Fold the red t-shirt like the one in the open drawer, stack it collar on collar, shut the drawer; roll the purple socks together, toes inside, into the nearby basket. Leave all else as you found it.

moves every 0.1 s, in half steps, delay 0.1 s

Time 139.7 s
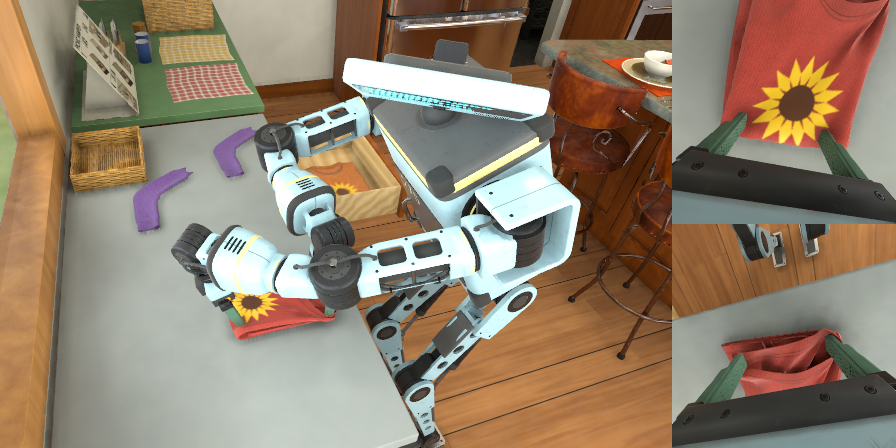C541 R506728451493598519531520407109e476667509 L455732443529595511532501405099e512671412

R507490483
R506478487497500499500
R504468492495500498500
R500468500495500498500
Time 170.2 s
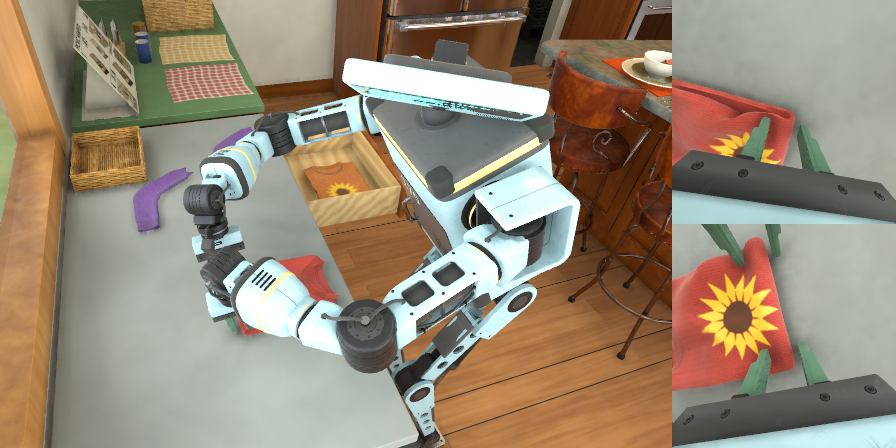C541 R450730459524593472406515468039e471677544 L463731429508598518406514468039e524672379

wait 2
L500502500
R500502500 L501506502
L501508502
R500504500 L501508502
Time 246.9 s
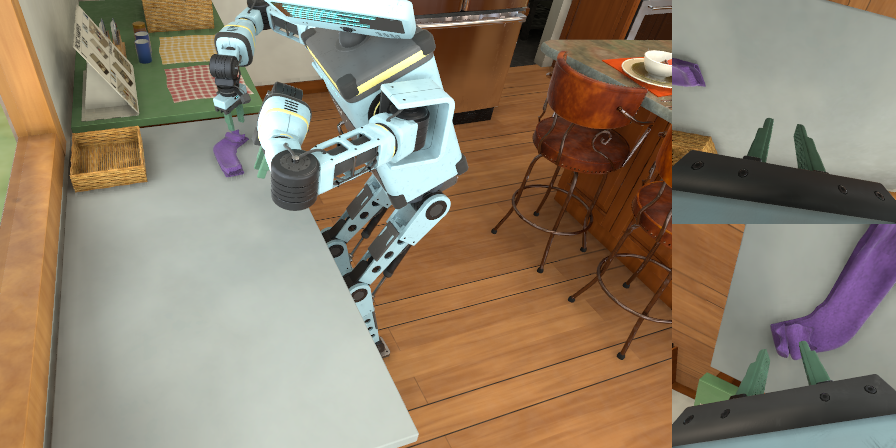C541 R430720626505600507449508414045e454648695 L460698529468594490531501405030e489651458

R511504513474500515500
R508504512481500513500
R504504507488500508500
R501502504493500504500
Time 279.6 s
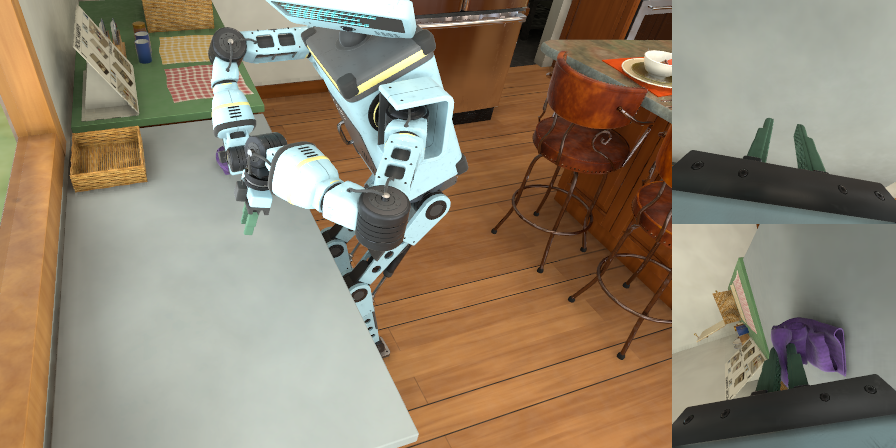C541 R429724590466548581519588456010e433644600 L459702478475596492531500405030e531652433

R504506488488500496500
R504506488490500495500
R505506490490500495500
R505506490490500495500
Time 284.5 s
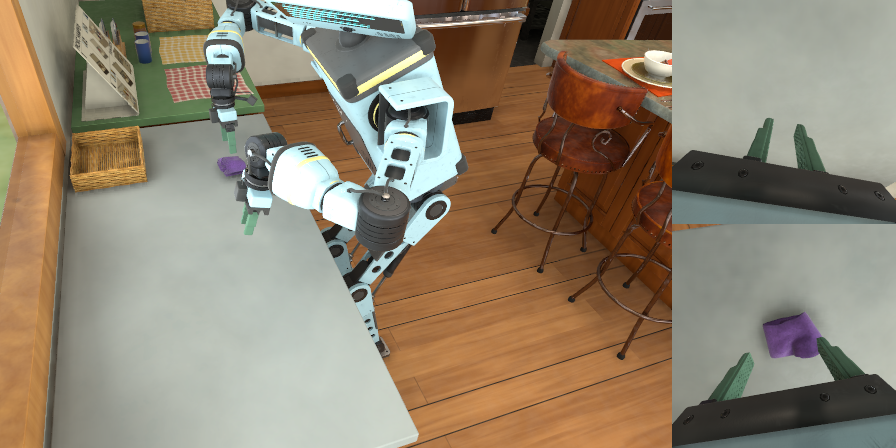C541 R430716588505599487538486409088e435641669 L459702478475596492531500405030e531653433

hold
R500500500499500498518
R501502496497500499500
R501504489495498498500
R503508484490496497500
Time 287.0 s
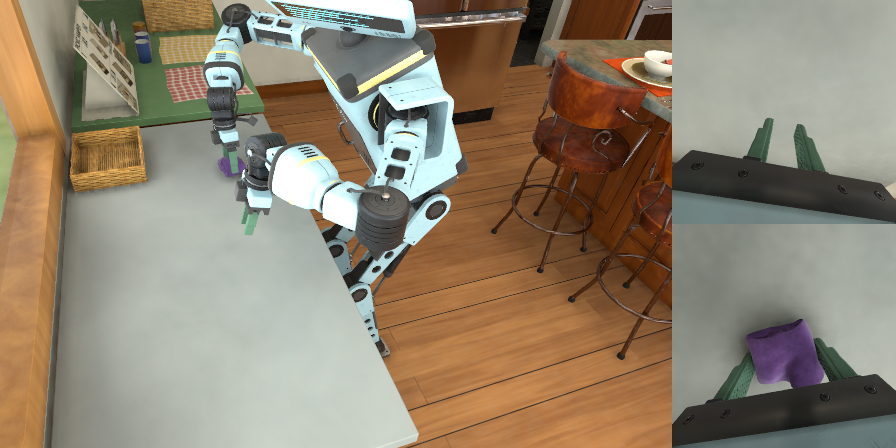C541 R431732582508598482541480411073e432650664 L459702478475596492531500405030e531652433

R502502493497498499500
R502502495
hold
hold
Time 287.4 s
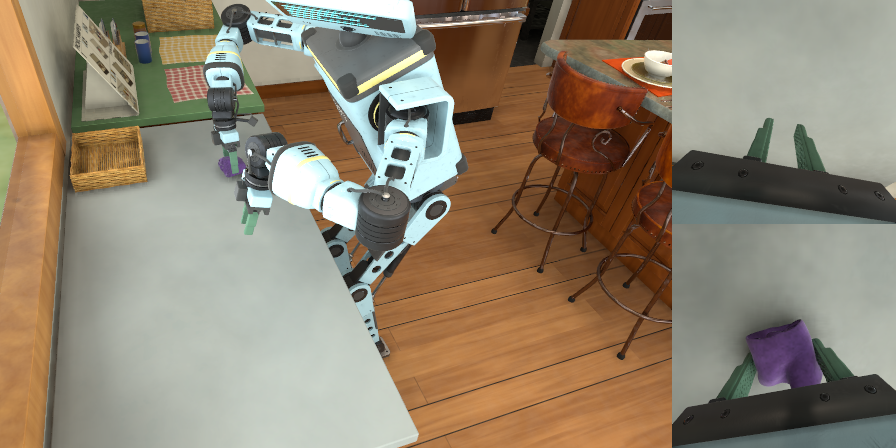C541 R432732581508598482542480411074e432650663 L459702478475596492531500405030e531652433

hold
R502502493499500498494
R503504490502500499490
R504504492e495494485
R502504495503500501493
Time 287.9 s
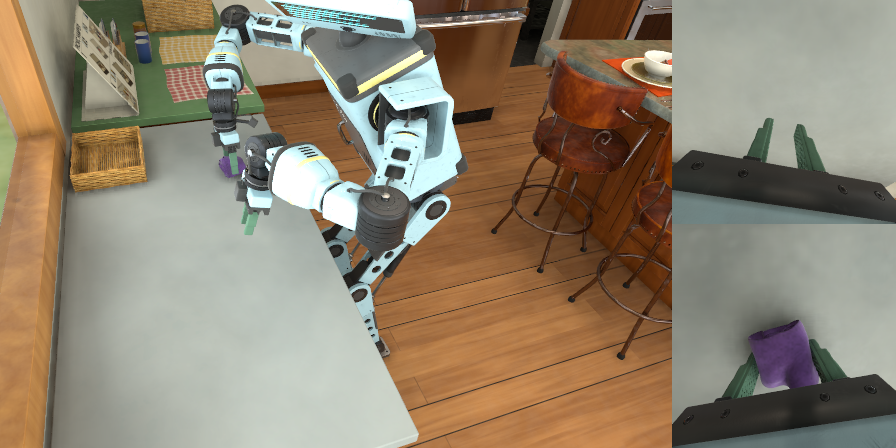C541 R432733580508598483542481411064e431649661 L459702478475597492531500405030e531652433

hold
R501502496500500500496
R502502495
R501502496
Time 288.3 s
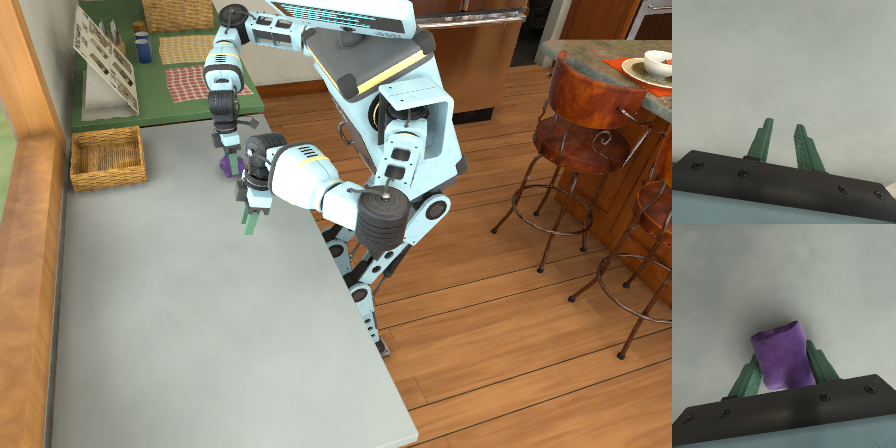C541 R432733580508599485541483411054e430649660 L459702478475596492531500405030e531652433

R501502496
hold
hold
hold
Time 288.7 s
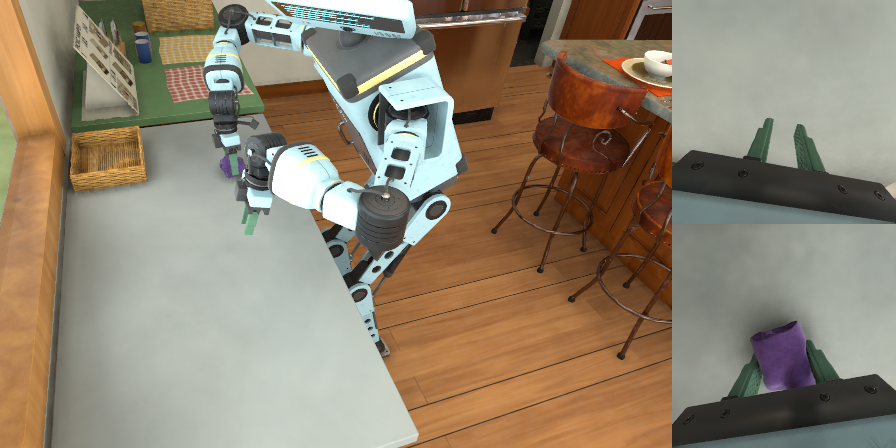C541 R433733579508599485541483411055e430649659 L459702478475596492531500405030e531652433

hold
R498500501506498504500
R498498501517498511497
R497494499523498513500
R499492498528500514500
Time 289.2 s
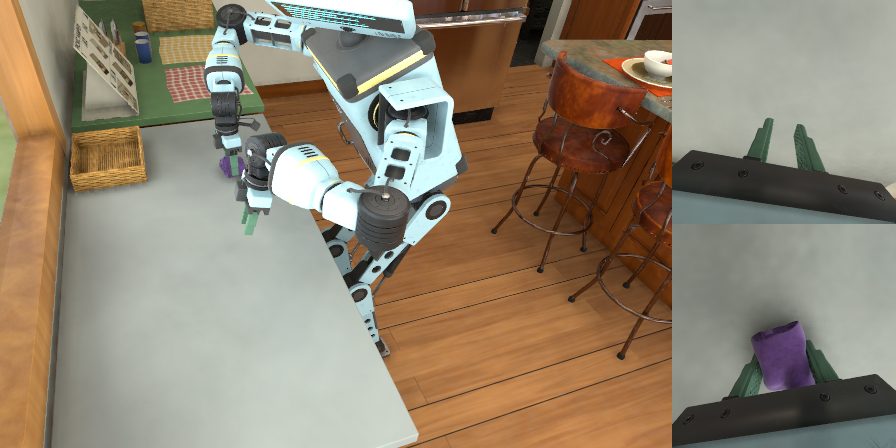C541 R432733579501600496543496410052e428647653 L459702478475596492531500405030e531652433

R499492498530500513500
R499492498530500513497
R501492497528500514500
R501492497528500514496
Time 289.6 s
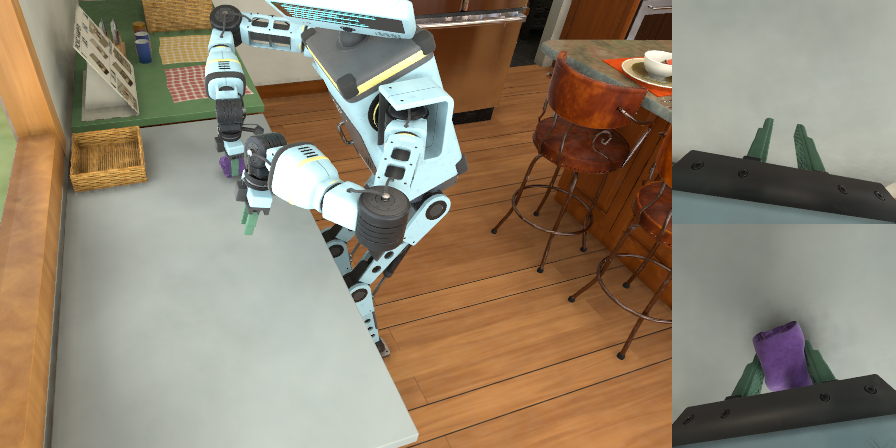C541 R433731579491598518542520412049e426643638 L458702478475596492531500405030e531652433

R501492497530500513500
R502492495530500513497
R502492493528500514500e508490423
R502494495526500514500
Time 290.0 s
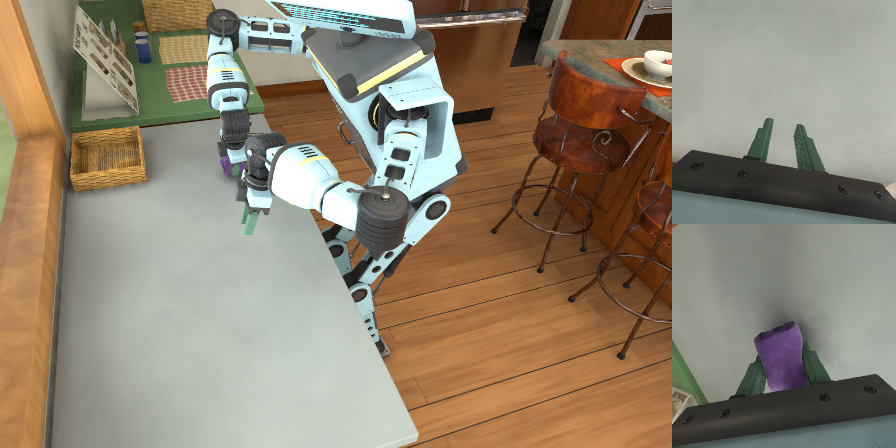C541 R433729578481590539539543418042e427641622 L458702478475597492531500405030e531653433

R501496497518500509500
hold
hold
hold
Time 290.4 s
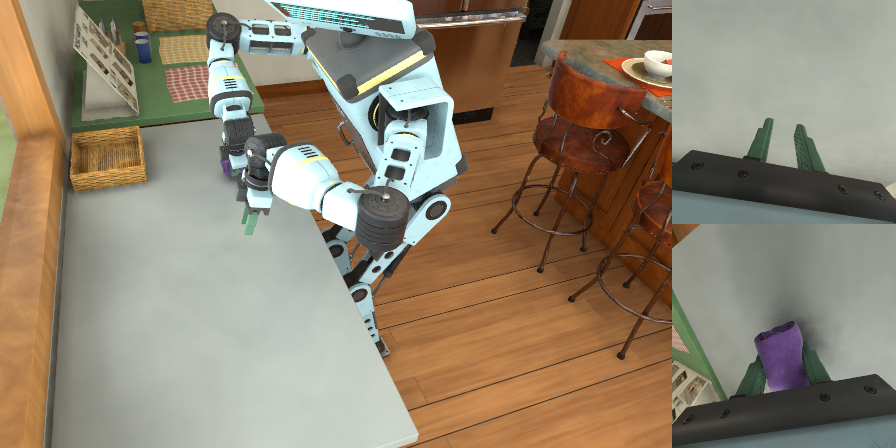C541 R433729578478586546537551422042e428641616 L458702478475596492531500405030e531653433

hold
R500500506490500495500
R496500512479500488500
R493502517474500486500
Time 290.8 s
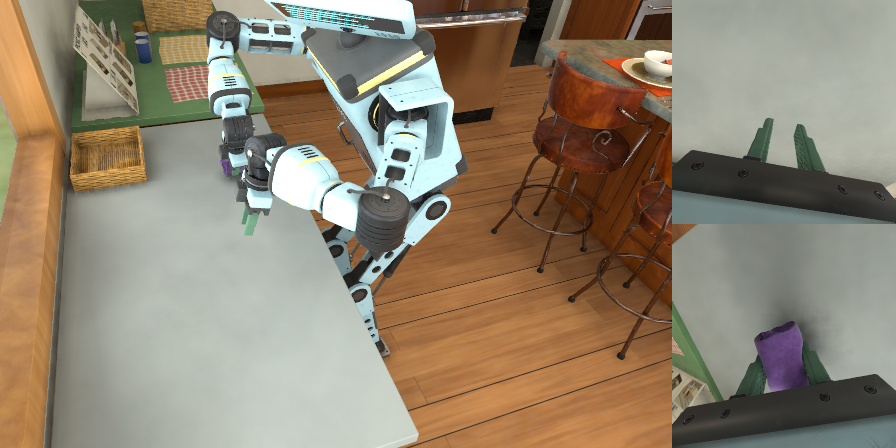C541 R433729579482590539539543419042e427641623 L459702478475596492531500405030e531653433

R493504517470500485500
R494506515468500486500
R494508515468500486500
R494508515468500486500
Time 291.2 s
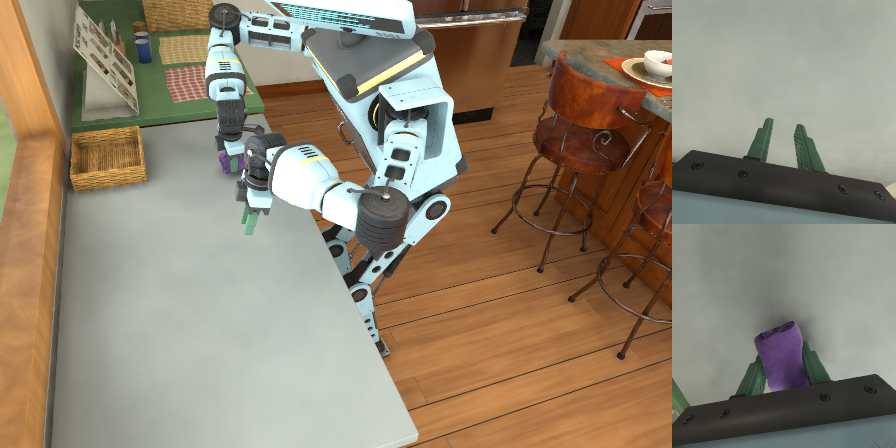C541 R431730582492598517542518411042e427642643 L459702478475596492531500405030e531653433

R493510515470502485500
R494510515472502486500
R494510515475500488500
R494508515480500490500
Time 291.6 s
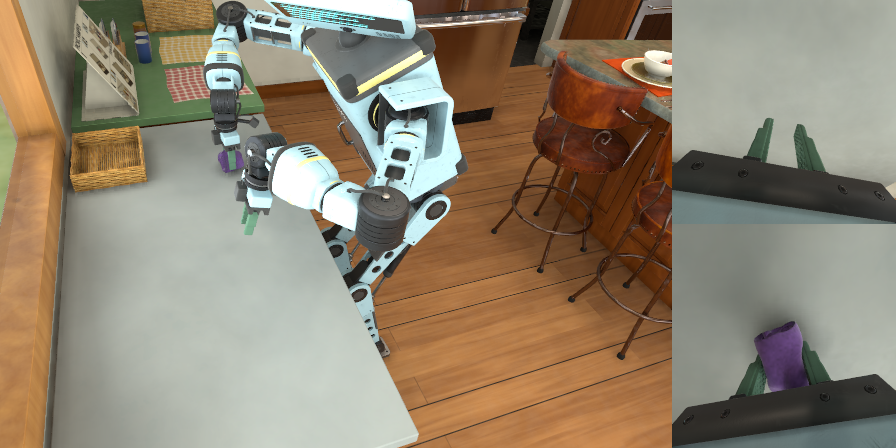C541 R430732586503600495543494410042e430646660 L459702478475596492531500405030e531653433

R494506515484500491500
R494504513488500496500
R496504512493500498500
R498502507
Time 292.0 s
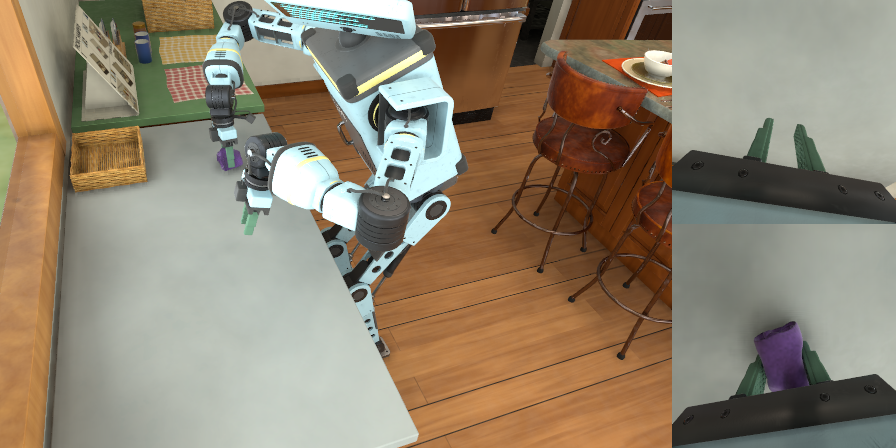C541 R428733589507599486542484411042e433649668 L459702478475596492531500405030e531653433

hold
hold
hold
R497500503503500501512
R494500508505500502526e497490492
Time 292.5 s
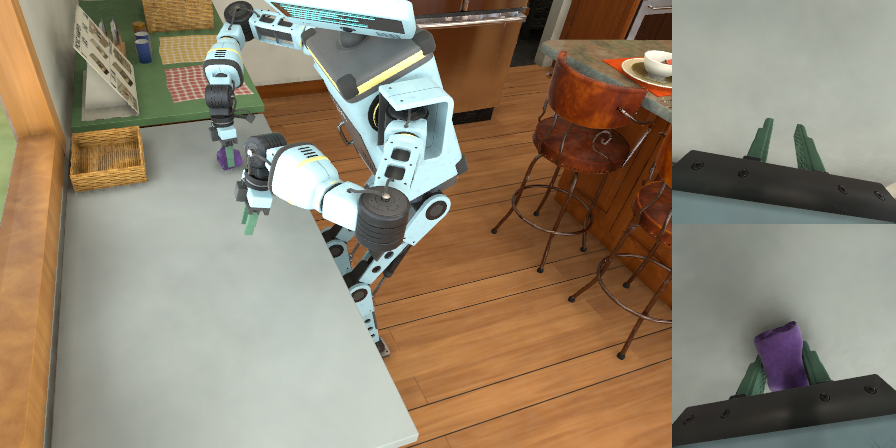C541 R428733589507599486542484411043e433649668 L459702478475596492531500405030e531653433

R495500510507502502500
R495500510507502502517
R495500510505500502500
R496500508505500502514
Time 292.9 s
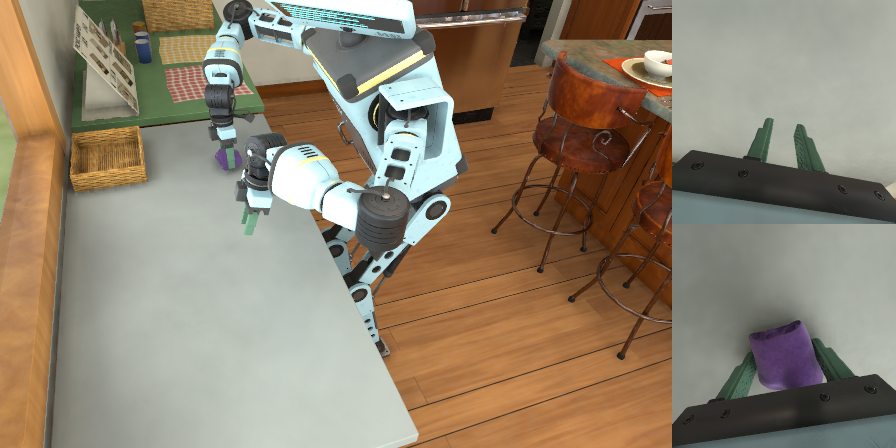C541 R427733591505599490542489410082e433647667 L459702478475596492531500405030e531653433

R496500508
R496500508503500501509
hold
R499500504503500501500
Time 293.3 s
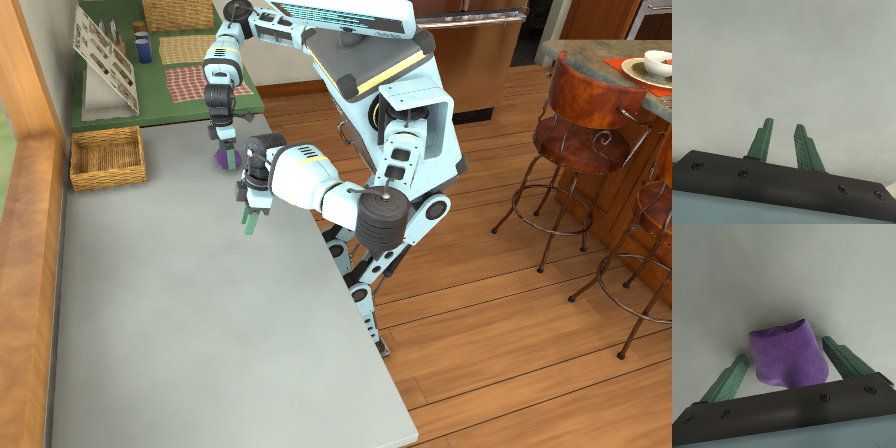C541 R426733593504600493542492410104e433647667 L459702478475596492531500405030e531653433

hold
hold
hold
R500500500497500499497
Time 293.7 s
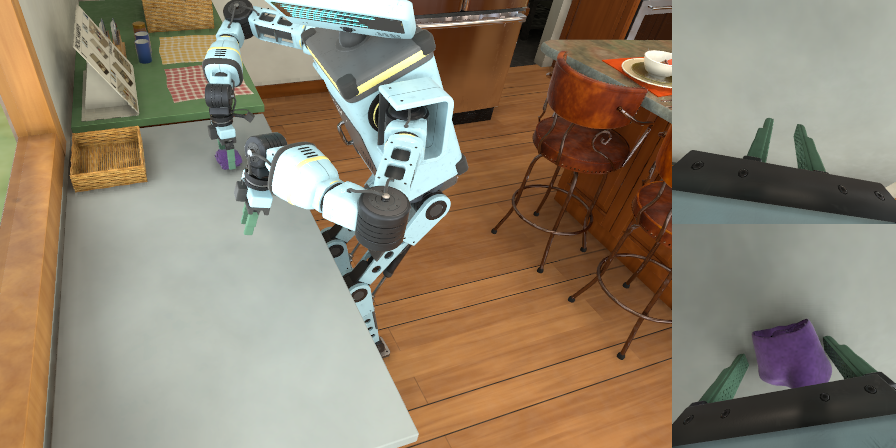C541 R426733593503600494542493410104e433646667 L459702478475596492531500405030e531653433

R501498497492498496500
R501496497488498496494
R501494497483500493500
R501494497482500491488
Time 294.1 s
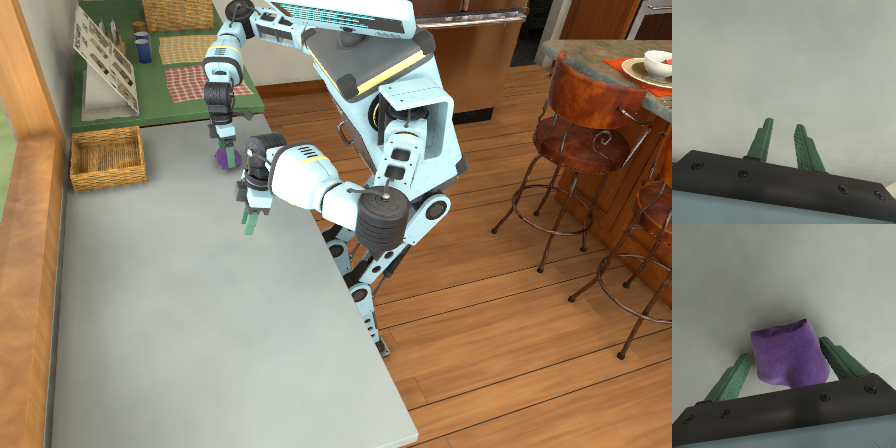C541 R426732593507599485542484411095e435648671 L459702478475596492531500405030e531653433

R499496498485500494500
R499498503490500497491
R498500507492500496500
R496500508492500496490
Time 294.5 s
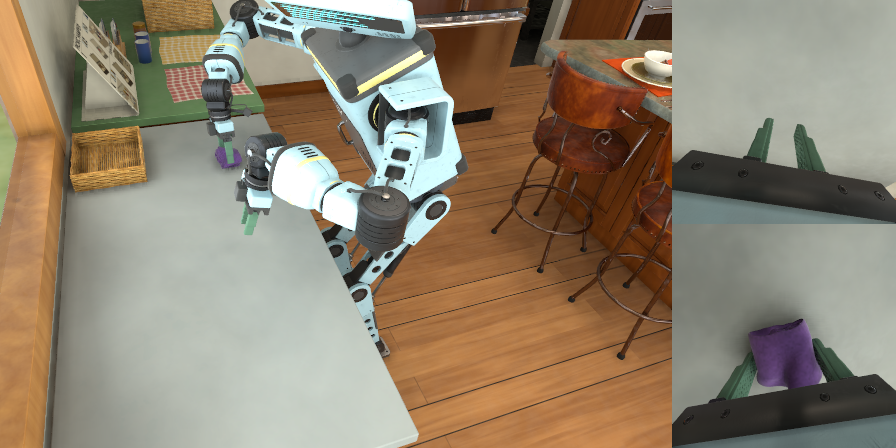C541 R426732593511597477542474413074e438649676 L459702478475596492531500405030e531653433

R496500508492500496500
R496500508492500496490
R495500510492500496490
R497500510492500496494
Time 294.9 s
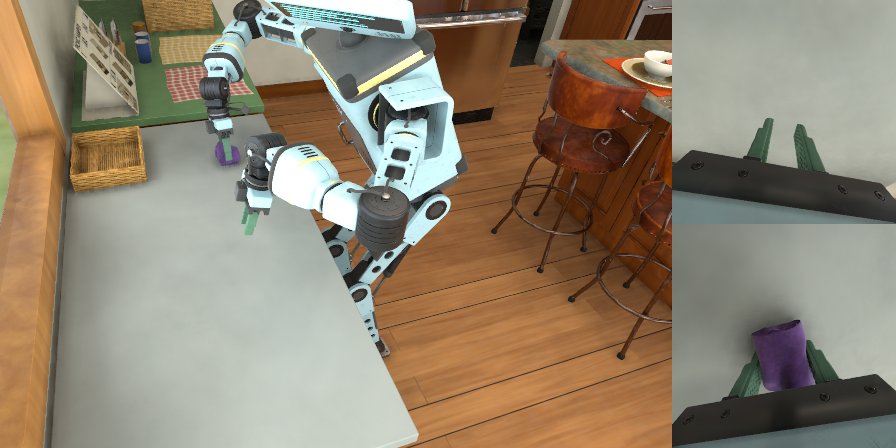C541 R425731595514595471541468414054e440650680 L459702478475596492531500405030e531653433

R496500508490500495500
R496498508487500494490
R496498508485500493500
R498498507485500493500
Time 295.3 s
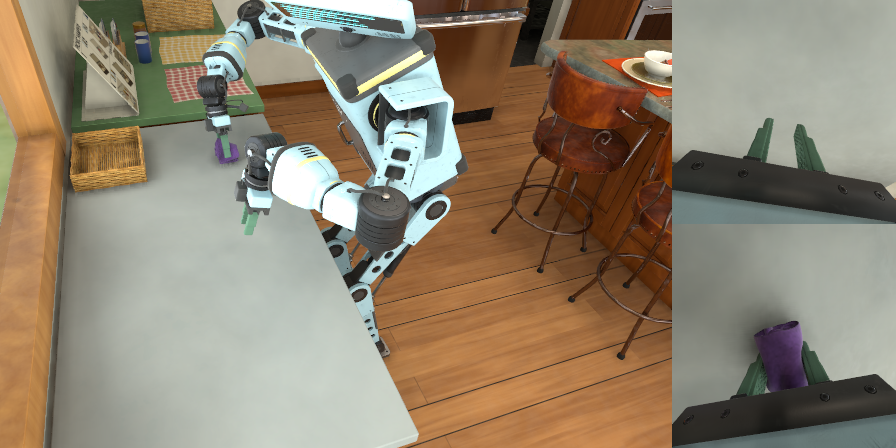C541 R424731597518591462539458418041e443652684 L459702478475596492531500405030e531653433

R499500504490500495500
R499500503
hold
R500500500500500500503
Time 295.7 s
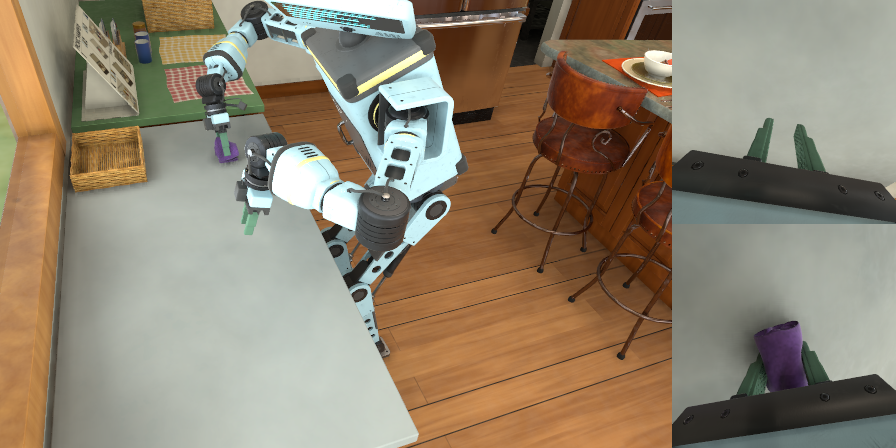C541 R424731597520589458538454420040e444653685 L459702478475596492531500405030e531653433

R500500500500502500500
R498502501500506500497
R498500501497510499500 L500500500
R498498501497518497500
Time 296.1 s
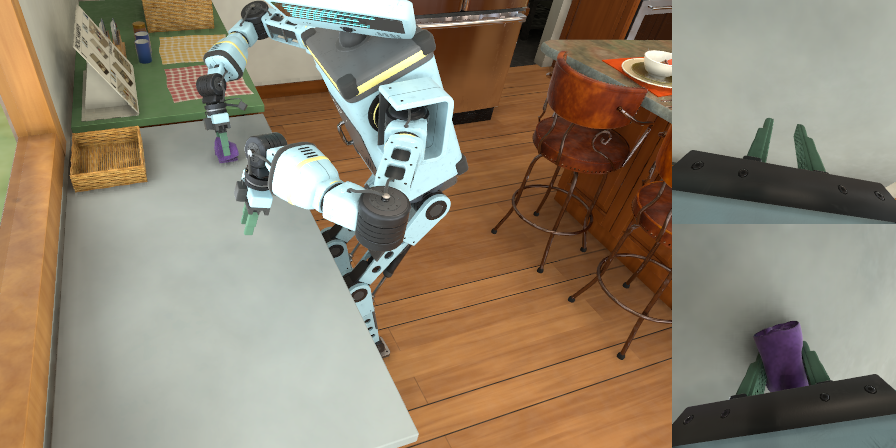C541 R424731597518588457535453419040e445653686 L459702478475596492531500405030e531653433

R497498499497524499500
R497496499496528499500e510492511
R498496501496530499500
R496496501494530500500
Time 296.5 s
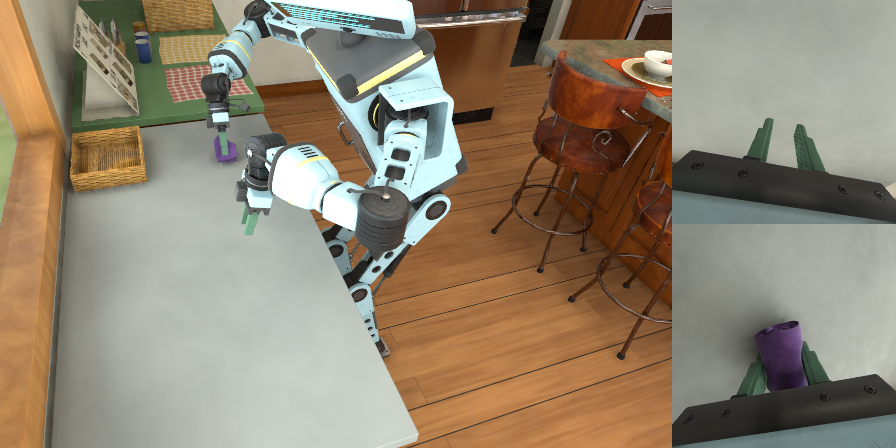C541 R423730597510587451517450415040e448652689 L459702478475597492531500405030e531653433

R496498501493530498500
R497498503491532499500
R497498503490532501504
R497498503490530501500
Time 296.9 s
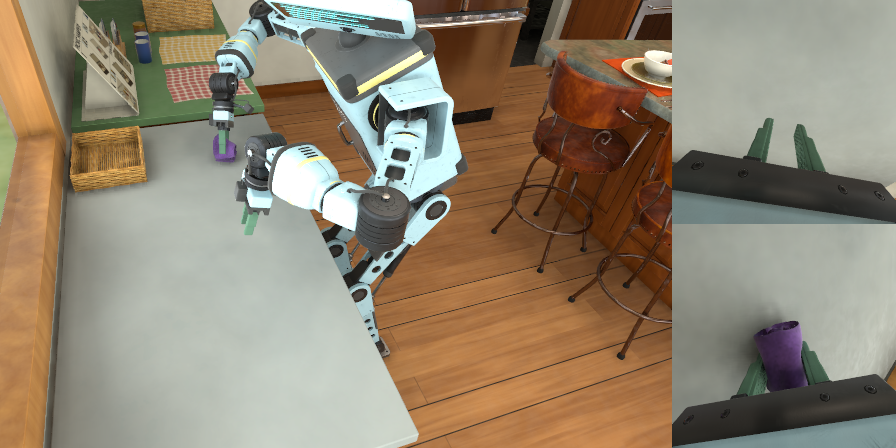C541 R422730598498583445496445417044e452653694 L459702478475596492531500405030e531653433

R496496501488530502503
R498496501486530503500
R500496500486526503505
R500494500486520503500
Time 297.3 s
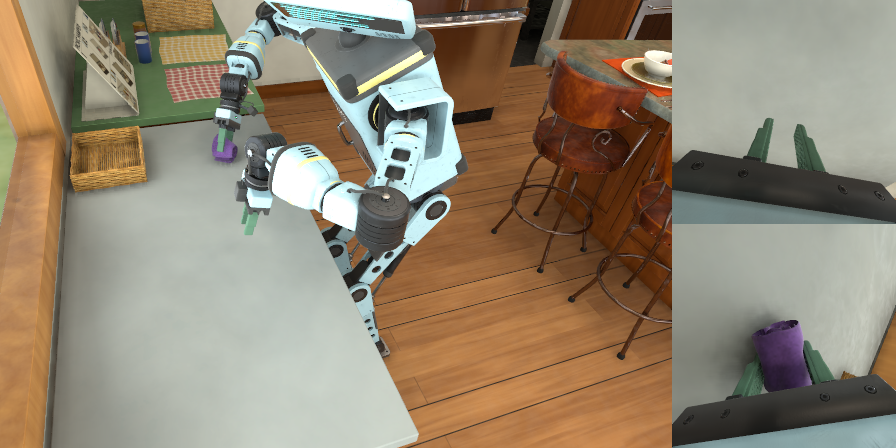C541 R422729598484577439480437425052e457655698 L459702478475596492531500405030e531653433

R498496501485516505506
R498494501485514505500
R498496501487510505504
R499496498491506503500
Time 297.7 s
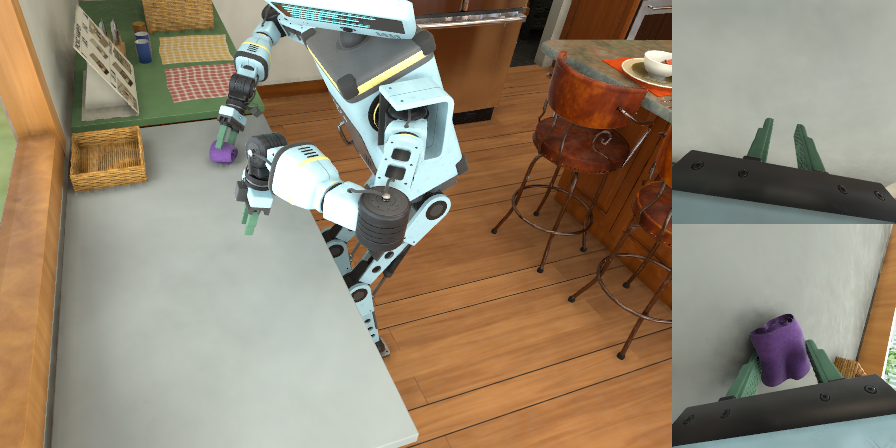C541 R422727598474569433475428435062e461656701 L459702478475596492531500405030e531653433

R501500497492504503500
R499500498
hold
hold
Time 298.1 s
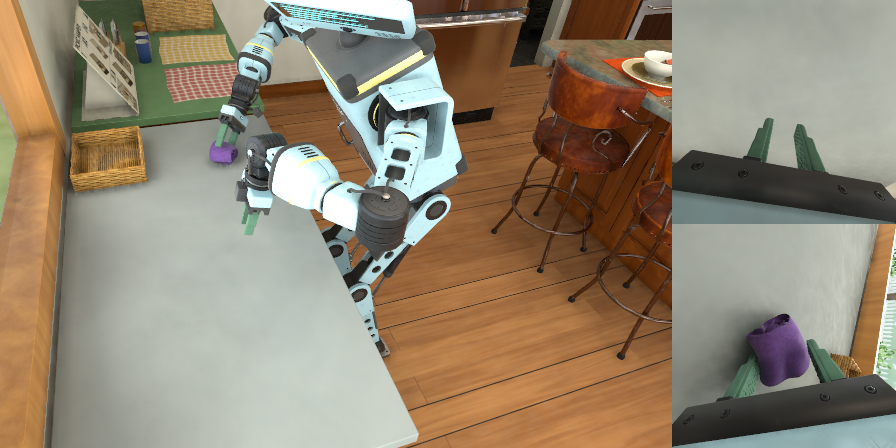C541 R422727598472567431475426438062e462657702 L459702478475596492531500405030e531653433

hold
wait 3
R502494506
R506486511500500500503
R508478518
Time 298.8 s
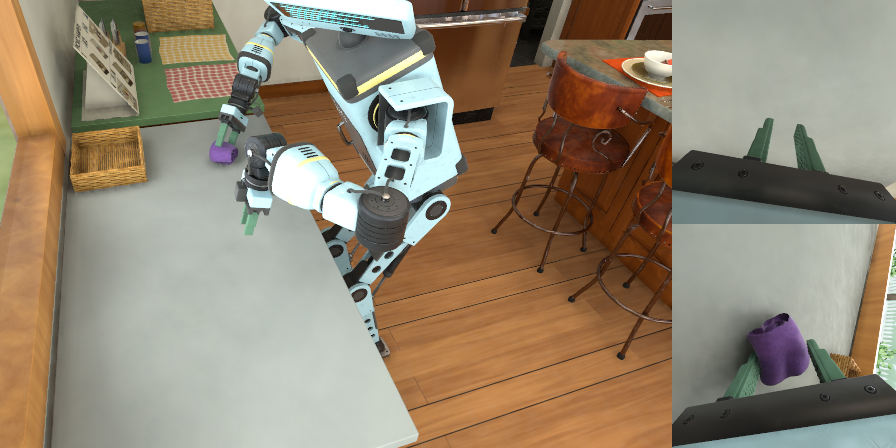C541 R422726599472567431475426438063e464656703 L459702478475596492531500405030e531653433

R510474522500500500503
R509476520
R508480516500500500503
R504486511499502498500
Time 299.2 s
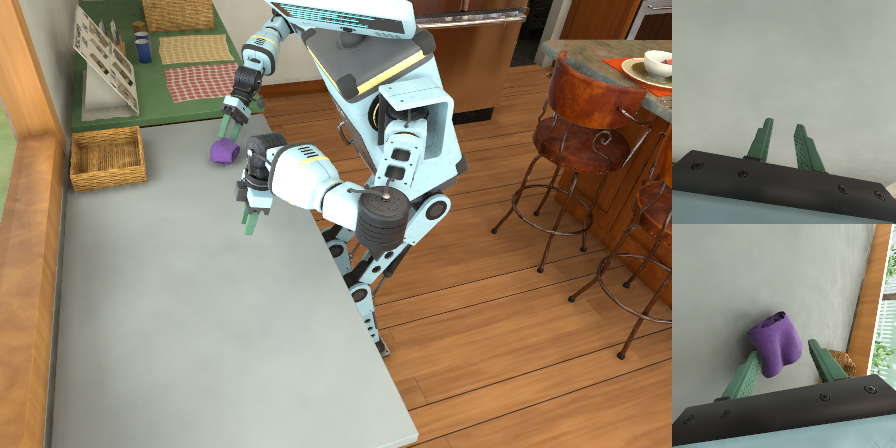C541 R424720604472567431475426438069e470654707 L459702478475596492531500405030e531653433

R504490507496504495500
R506492504495508491500
R504494505496512489505
R504494505495514485500
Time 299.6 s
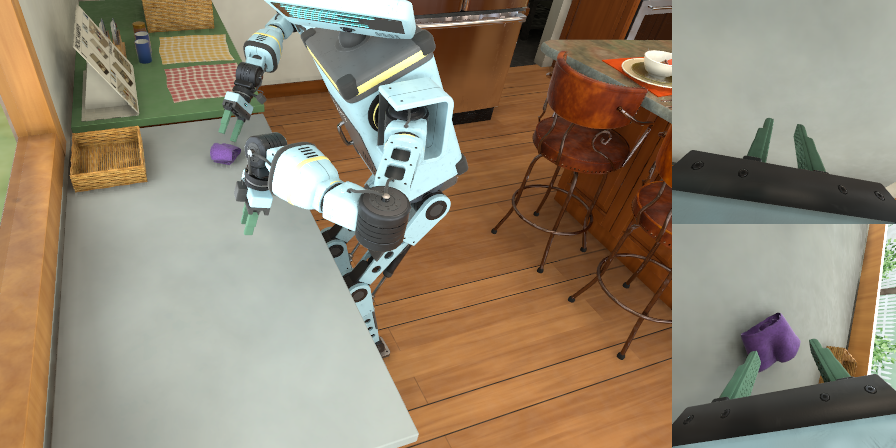C541 R425719605472567431467426442074e473654708 L459702478475596492531500405030e531653433

R504494505492516482503
R501494504490520478500
R501496504490522476500
R501496504490524476500
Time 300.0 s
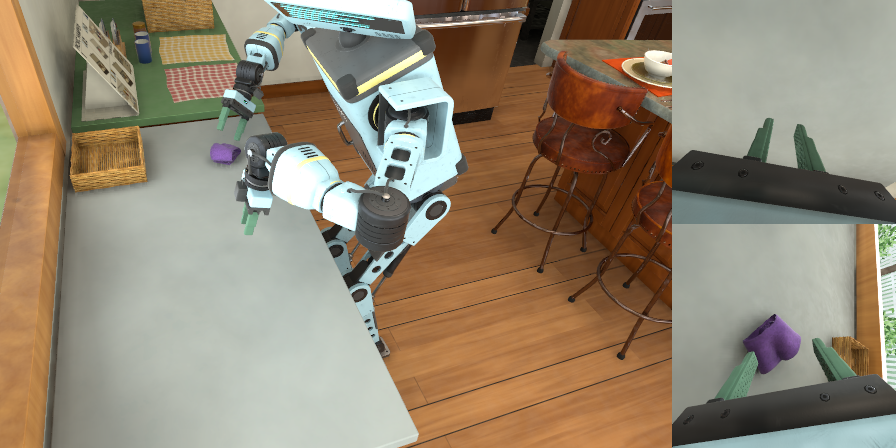C541 R426717606473566430447429453077e475653709 L459702478475596492531500405030e531653433

R503496501490524476505
R503498501489524474500
R501498502489524474500
R500498500490524476500
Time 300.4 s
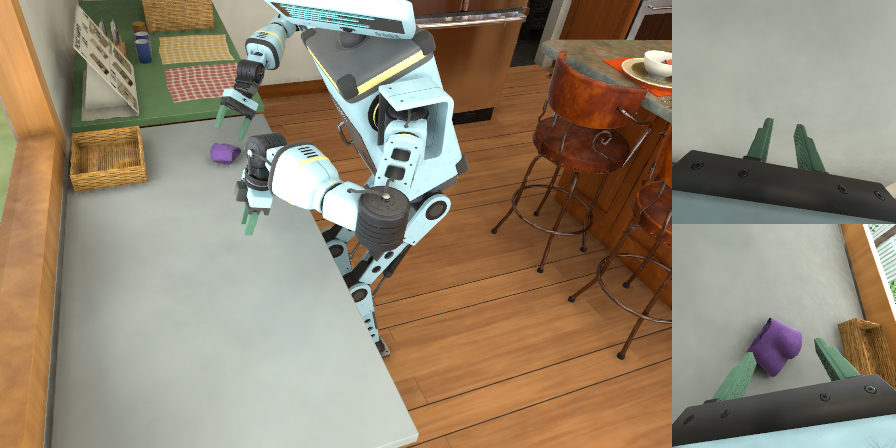C541 R426717607473566430427439470082e476653709 L459702478475596492531500405030e531653433

R500500500490522478505
R500500500491520480500
R500500500491520480503
R499500498490520478500
